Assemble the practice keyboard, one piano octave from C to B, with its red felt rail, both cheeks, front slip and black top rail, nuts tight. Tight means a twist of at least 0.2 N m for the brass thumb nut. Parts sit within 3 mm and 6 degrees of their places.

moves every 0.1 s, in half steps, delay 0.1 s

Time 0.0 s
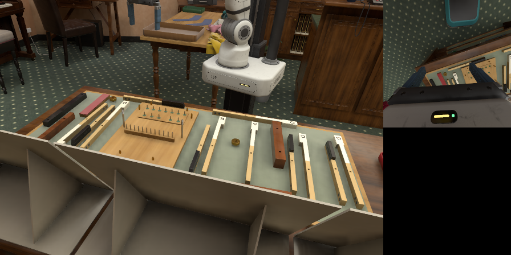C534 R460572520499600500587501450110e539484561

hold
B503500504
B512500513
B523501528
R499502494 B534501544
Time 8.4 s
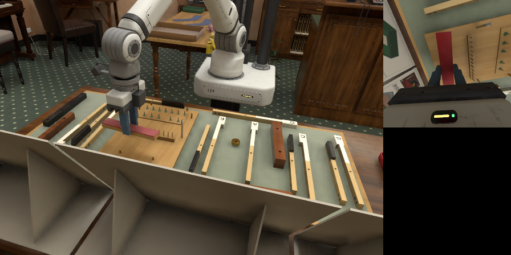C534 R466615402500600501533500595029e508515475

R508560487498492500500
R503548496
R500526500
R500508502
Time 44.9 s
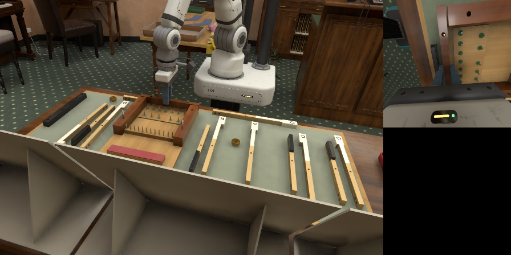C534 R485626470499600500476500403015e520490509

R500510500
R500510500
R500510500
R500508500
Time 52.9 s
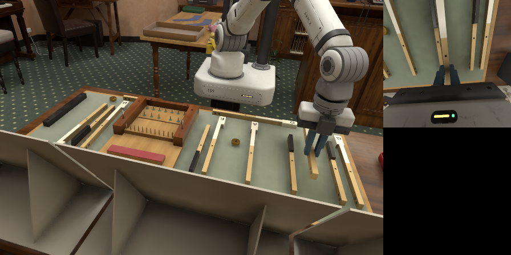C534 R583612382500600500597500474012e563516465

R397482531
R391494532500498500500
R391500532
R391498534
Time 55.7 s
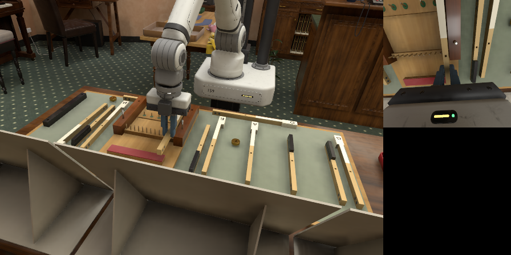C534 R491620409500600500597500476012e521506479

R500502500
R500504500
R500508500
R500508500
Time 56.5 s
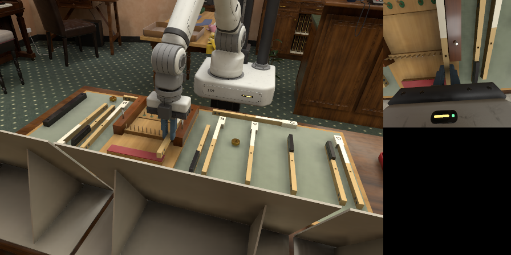C534 R491623409500600500597500475012e520507478

R500508500
R500508500
R500510500
R500510500
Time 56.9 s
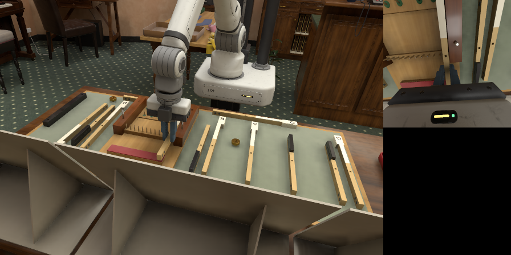C534 R491624409500600500597500475012e520508477

R500510500
R500506500
hold
R500502500
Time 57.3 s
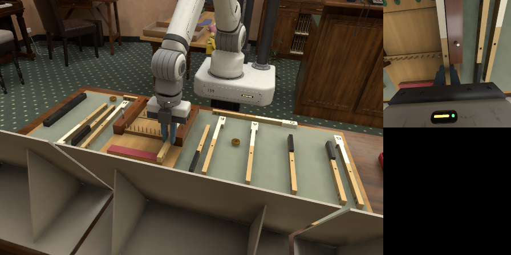C534 R491626409500600500597500475012e520509476

hold
hold
R500502500500500500514
R500502500500500500506
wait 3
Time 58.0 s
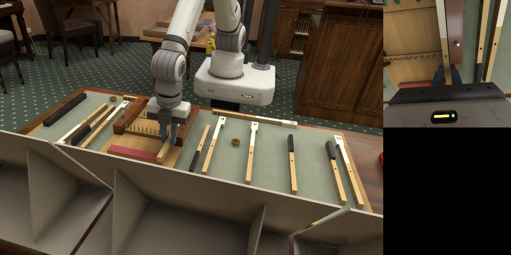C534 R491626409500600500597500475018e519509476

hold
R502476500
R506454503500502500509
R519432513500510500500
R535430527500522500500
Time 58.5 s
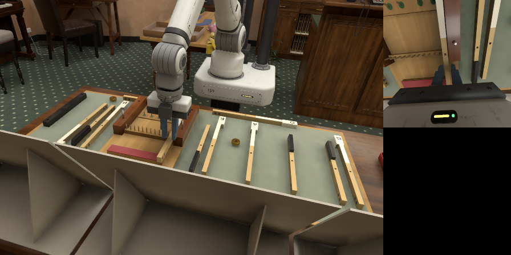C534 R491622409500600500597500475018e520507478

R559446544500538500500
R577468557500550500500
R588488564502556500500
R590496564502558500500
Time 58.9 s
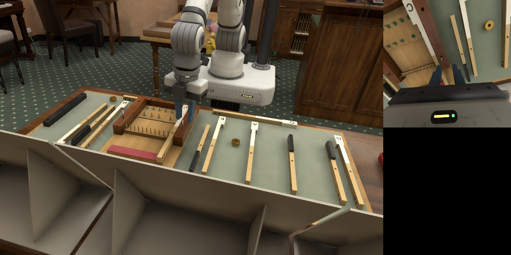C534 R504611418499600499586500448027e528498488

R592500567500558498500
R590500566500558498500
R590500566500558498500
R590500564500558500500
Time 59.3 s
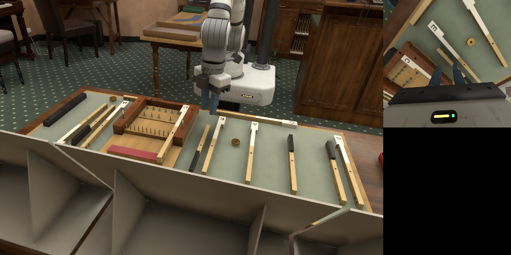C534 R522611431500600500558500419027e537491498

R590500564500558500500
R590498566502558498500
R590498564500560498500
R590500564500558498500
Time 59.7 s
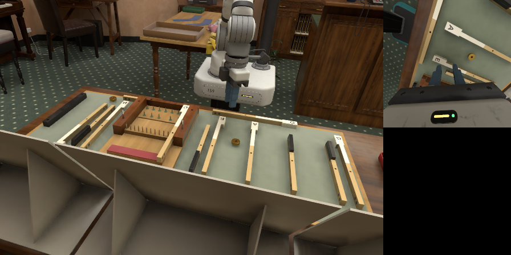C534 R538611443499600500527500404027e544487509

R587508562500556500500
R579520557502552500500
R561538542502540498500
R541554528500526498500
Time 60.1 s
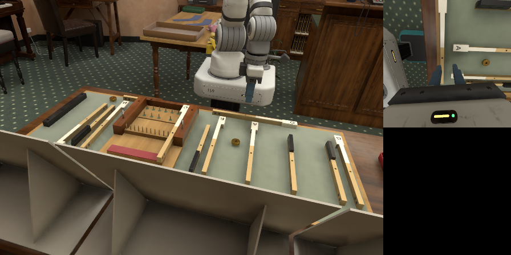C534 R557614456499600500484500401027e549485517

R519556513500514498500
R507546505
R502526502
hold
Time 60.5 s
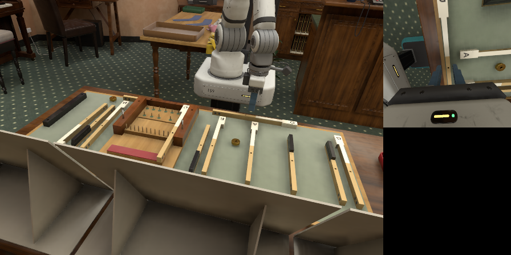C534 R561623459500600500476500403027e552487510

hold
hold
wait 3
R503512496
R503526492
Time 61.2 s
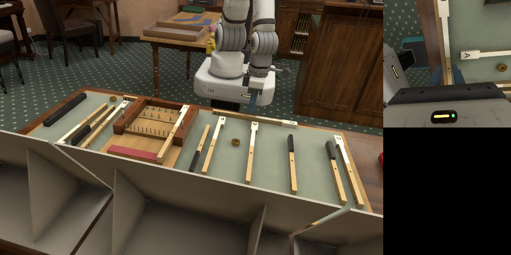C534 R561624459500600500476500403027e552487509

R503534492
R501532496
R500526500
R500522500
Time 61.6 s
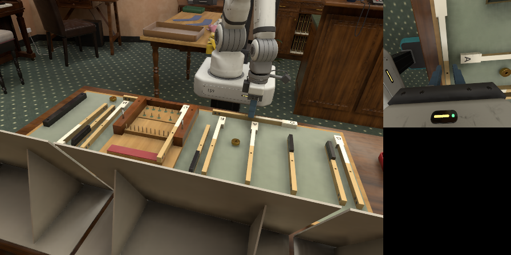C534 R562630458500600500476500403027e553489502

hold
R500504500
hold
R500500500500500500473
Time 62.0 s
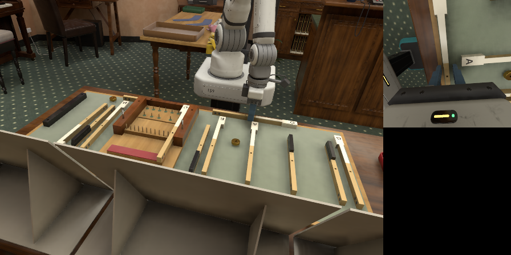C534 R562633458500600500476500403027e554491499

hold
hold
hold
hold
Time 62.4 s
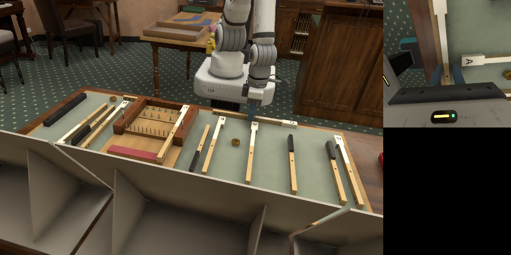C534 R562633458500600500476500403027e554491499

hold
hold
hold
hold
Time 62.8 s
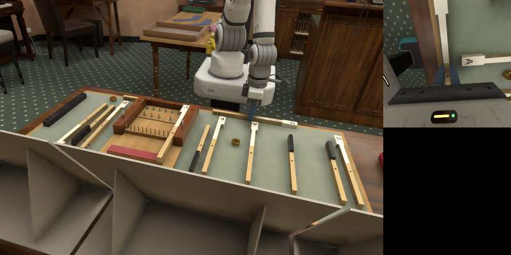C534 R562633458500600500476500403012e554491499

hold
R500476500
R500450500
R496422499500498500500
R490412497500494500500
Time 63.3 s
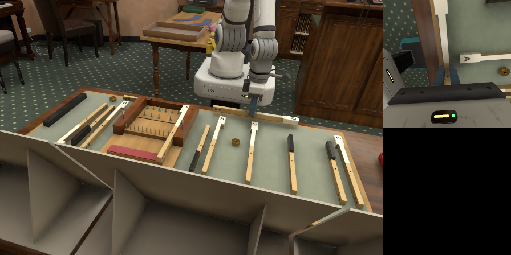C534 R562628458500600500476500403012e553489503

R474410486500482500500
R453418478500470500500
R426442466500456500500
R409466458500446500500
